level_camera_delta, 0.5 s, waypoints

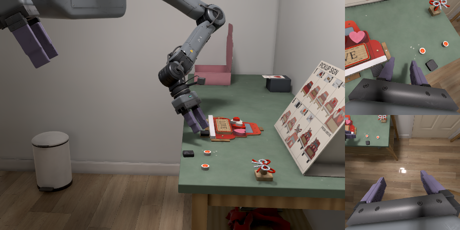R -249 94 687, 43 90 6, 16 -1 -99, 94. L 97 396 1130, 49 80 -35, -58 0 -81, 43. Camera 456, 0 30 95, 100 0 0

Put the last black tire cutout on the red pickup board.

R500500500500500500500 L472501435500566501500
